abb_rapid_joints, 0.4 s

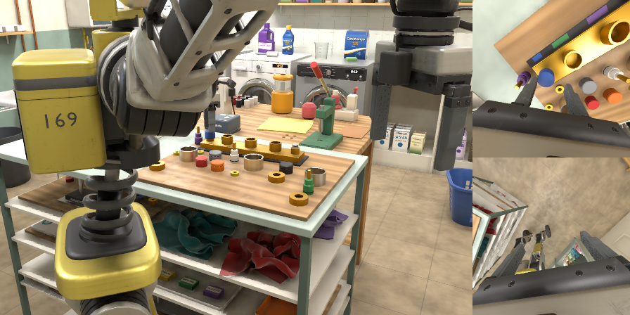R joints -9 124 21 117 -55 84 -146, 342 -316 314, 0 0 -100, 0 -100 0, 110. L joints 67 90 -82 77 93 -76 -14, 338 603 92, 0 0 -100, -3 -100 0, 53. Torso joints 482. Base. Camera -26 -730 482, 31 89 -34, 95 -33 0
T_ROB_R: MoveAbsJ [-8.7,124.0,21.4,117.1,-55.4,83.5,-145.7], vmax, fine, tool0;
T_ROB_R: g_MoveTo 110.0;
T_ROB_L: MoveAbsJ [66.9,90.0,-81.5,77.4,93.1,-75.5,-14.5], vmax, fine, tool0;
T_ROB_L: g_MoveTo 52.7;
Set_torso [482.5];
Set_base [0.0,0.0,0.0];

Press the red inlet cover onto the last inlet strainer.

T_ROB_L: MoveAbsJ [72.2,99.4,-89.3,103.6,89.0,-72.8,-8.8], vmax, fine, tool0;
Set_base [-0.3,0.1,0.0];
